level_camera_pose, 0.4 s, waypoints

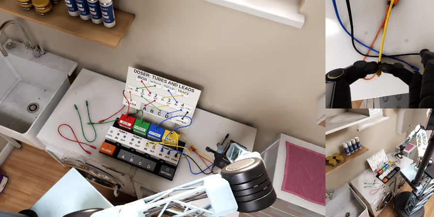R 362 1326 393, -4 99 11, 47 -8 88, 3, tips 0 -15 157, 30 98 175, 0 11 159, -30 95 176. Base. Camera 1401, 4 88 48, 100 -5 0
R590831348496599511547492588003t500500500i500500500m500500500r500500500 B500500500

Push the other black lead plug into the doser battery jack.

R591836371498600507504493600000t500513492m500479487
